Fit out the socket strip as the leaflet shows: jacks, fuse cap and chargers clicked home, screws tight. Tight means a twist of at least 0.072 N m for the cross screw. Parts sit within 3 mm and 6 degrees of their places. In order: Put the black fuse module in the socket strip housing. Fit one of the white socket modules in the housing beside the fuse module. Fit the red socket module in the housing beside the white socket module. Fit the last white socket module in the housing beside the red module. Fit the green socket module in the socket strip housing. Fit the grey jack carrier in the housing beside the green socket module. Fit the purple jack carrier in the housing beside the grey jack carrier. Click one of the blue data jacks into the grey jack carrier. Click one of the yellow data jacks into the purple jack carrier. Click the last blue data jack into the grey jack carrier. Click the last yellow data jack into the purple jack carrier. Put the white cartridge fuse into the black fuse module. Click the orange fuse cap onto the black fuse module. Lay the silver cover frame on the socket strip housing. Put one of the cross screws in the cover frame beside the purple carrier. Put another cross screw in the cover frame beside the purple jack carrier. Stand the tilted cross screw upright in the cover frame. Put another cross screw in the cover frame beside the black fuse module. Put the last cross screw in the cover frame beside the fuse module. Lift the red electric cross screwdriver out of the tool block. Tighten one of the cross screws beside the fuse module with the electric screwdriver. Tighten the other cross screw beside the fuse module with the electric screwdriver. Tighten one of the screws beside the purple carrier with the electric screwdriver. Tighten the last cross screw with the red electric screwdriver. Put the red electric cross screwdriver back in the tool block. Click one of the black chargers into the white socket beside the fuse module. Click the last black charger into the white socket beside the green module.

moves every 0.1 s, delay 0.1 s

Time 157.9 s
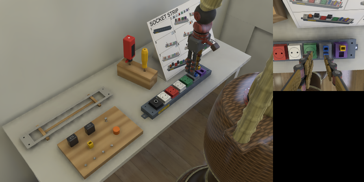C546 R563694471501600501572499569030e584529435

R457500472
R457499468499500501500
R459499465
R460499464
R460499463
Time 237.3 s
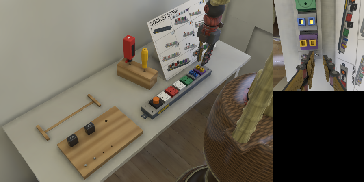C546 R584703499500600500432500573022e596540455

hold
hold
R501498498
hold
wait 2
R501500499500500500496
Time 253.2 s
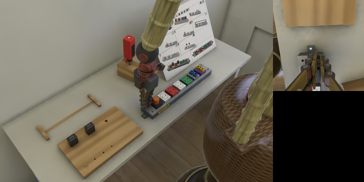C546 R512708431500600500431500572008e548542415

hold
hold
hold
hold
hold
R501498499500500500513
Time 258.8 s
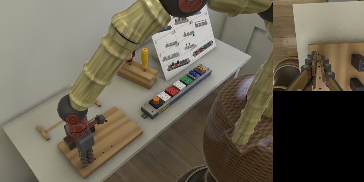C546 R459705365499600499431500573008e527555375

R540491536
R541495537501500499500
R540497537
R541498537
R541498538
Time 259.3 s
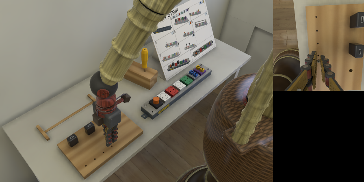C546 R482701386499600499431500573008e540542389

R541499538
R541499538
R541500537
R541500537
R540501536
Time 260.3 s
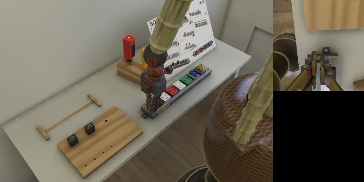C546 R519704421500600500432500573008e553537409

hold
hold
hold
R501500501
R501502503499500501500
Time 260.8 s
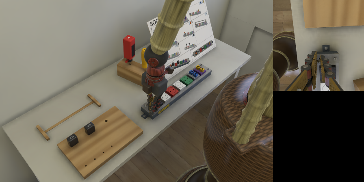C546 R519705421500600500431500573008e553537409

R501502503
R501501502
R501501500
R501501499
R501501499
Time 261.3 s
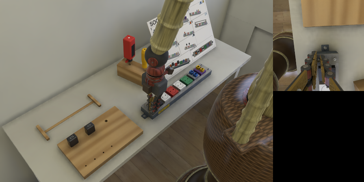C546 R519707422500600499431500573008e552539411

R501502500
R501502500
R501501500
R501500500
R501500499
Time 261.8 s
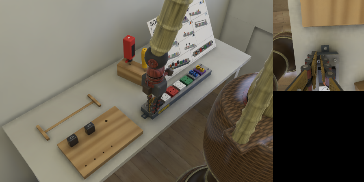C546 R519708422500600499431500573008e551540411

R501500499
hold
hold
R501499500
hold
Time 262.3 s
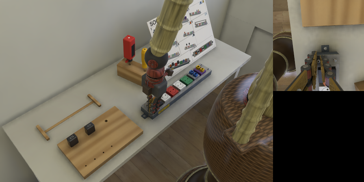C546 R519708422500600500431500573008e551540411

hold
hold
hold
hold
hold
hold
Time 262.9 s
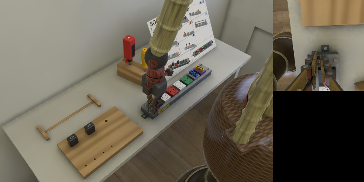C546 R519708422500600499431500573008e551540411

R501498500500500500513
hold
hold
hold
hold
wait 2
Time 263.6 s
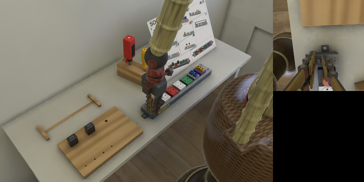C546 R519708423500600499432500573021e551540411

R502491499
R502480499
R501466500
R501454501
R499447503500502500500
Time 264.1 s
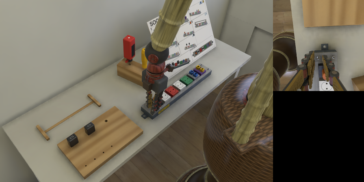C546 R519701422500600499432500573021e556534409

R499446504500503500500
R498446506500504499500
R497446509500505499500
R496448514500508499500
R494449518500510499500
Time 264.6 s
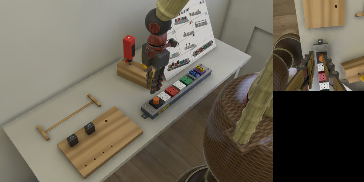C546 R518670426499600500437499578021e578516403

R492455524500513499500
R490462529500516500500
R489474531500518500500
R489484532500519499500
R489492532500519499500
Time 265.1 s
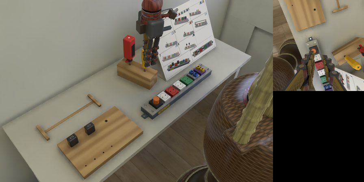C546 R512651440499600500461500592021e581513405

R489496532500519500500
R490498531501518500500
R491499531501518500500
R490498531501518500500
R489498531501518501500
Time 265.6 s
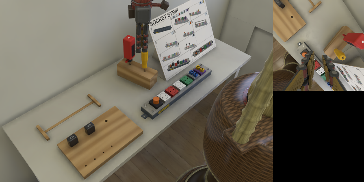C546 R506650456500600499491501600021e576516412

R489499531501518501500
R490499531500518500500
R490499531500518500500
R490500531501519500500
R490501530501518501500
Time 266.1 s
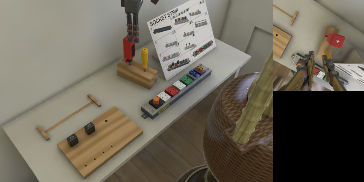C546 R499650475500600499529501596021e567522424

R491502529501517501500
R493504524501514500500
R495506516501510500500
R498505508501505501500
hold
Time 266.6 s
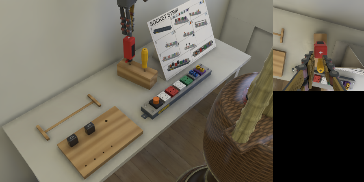C546 R494653487501600500551500586021e562527430

hold
R501497499500500500500
R501498500
hold
R501499500500500500540
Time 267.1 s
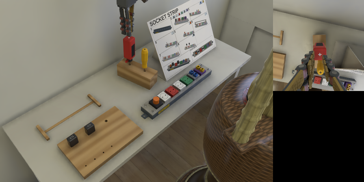C546 R494653488500600500553500585021e562528431

R502498499500500500540
R502498499500500500540
R502498499500500500540
R501498500500500500540
R501498500500500501540
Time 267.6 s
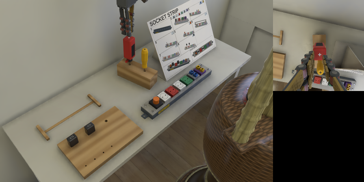C546 R494653488501600500553500585024e562528431

hold
hold
hold
hold
hold
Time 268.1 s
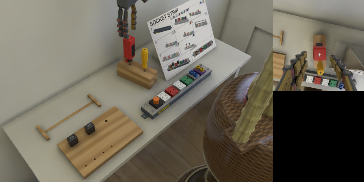C546 R494653488500600500553500585062e562528431

R502506500500501500500
R502516502
R502527503501501500500
R501533502
R502537499
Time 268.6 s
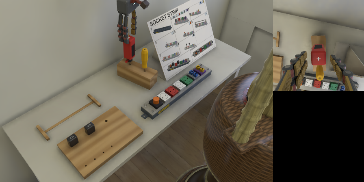C546 R494664489500600500554500584062e558532434

R502537499
R502531499
R501523499
R501513499
hold
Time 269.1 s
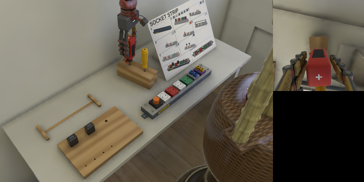C546 R494680489500600500554500584062e554540438

hold
R502498499
hold
hold
R502499499
hold
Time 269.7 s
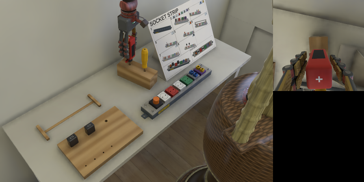C546 R494680489500600501554499584062e554540438

hold
hold
R501498500500500500460
R501498500500500500460
R501498499500500500460
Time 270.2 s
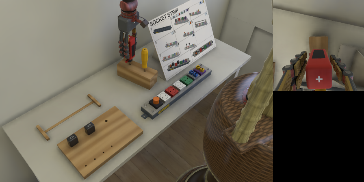C546 R494680489500600501554499584062e554540438

hold
R502498499500500500460
R502498500500500500460
R501498500500500500460
R501498499500500500490
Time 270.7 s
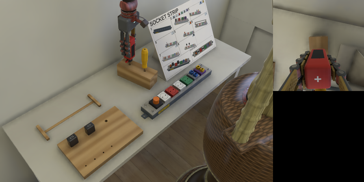C546 R494680488500600501554499584042e554540438

R501498499500500500490
R501491499500500501490
R502481499
R501472500
R501468500
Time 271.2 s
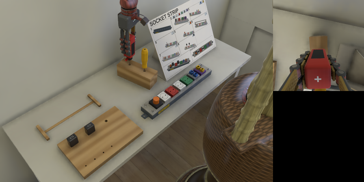C546 R494676488499600501554500584041e555538437

R501470500
R501471500
R501474499
R500477497
R500484487
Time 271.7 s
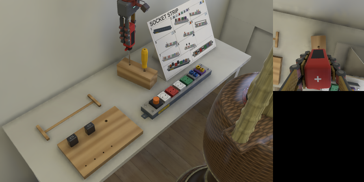C546 R494661488500600501554500584041e560530433

R498490475
R496494462
R493495452
R497496446
R502496445
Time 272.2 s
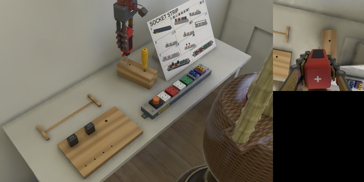C546 R492659467500600501554499584041e562525421

R512497448
R520497451498500501500
R529498454
R535499457
R535506462
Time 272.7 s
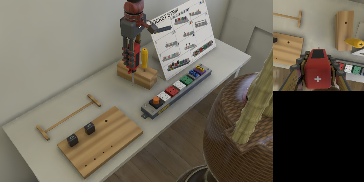C546 R501659443499600501554500584041e569519410

R532516467
R523521477
R512521488
R505514497
hold
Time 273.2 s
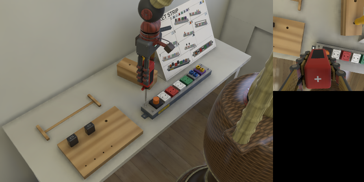C546 R513670431499600500554500584041e573518405

hold
hold
hold
R501498499
hold
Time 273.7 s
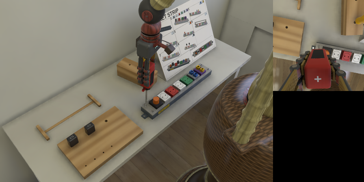C546 R513670431499600500554501584041e573518405

hold
hold
R501497499
R500499499
R500501500
R500503500
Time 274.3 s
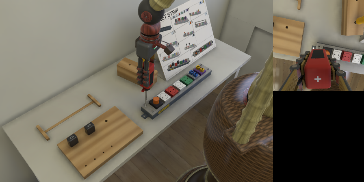C546 R513670431499600500554501584041e573518405

R501503500
R502503499
R502503499
R502504499
R501504500500501501500
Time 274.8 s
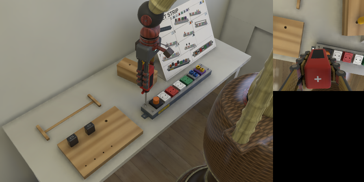C546 R513673431499600500554500584041e571520406

hold
hold
R501503499
hold
hold
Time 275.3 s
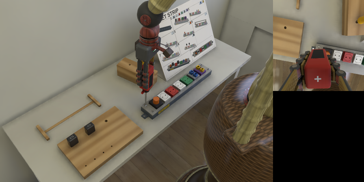C546 R512673431500600500555500584041e570520406

R502502499
hold
hold
hold
R502502499
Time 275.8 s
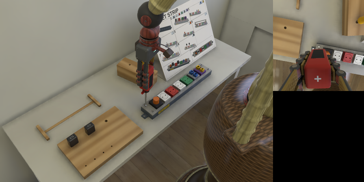C546 R512673431499600500555500584041e570520406

hold
R502502499500501501500
hold
R501502499
hold
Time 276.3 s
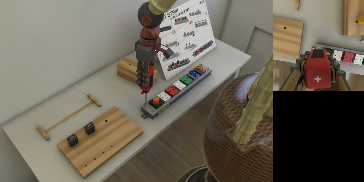C546 R513673431499600500555500583041e570520406

hold
R502502499
hold
hold
hold
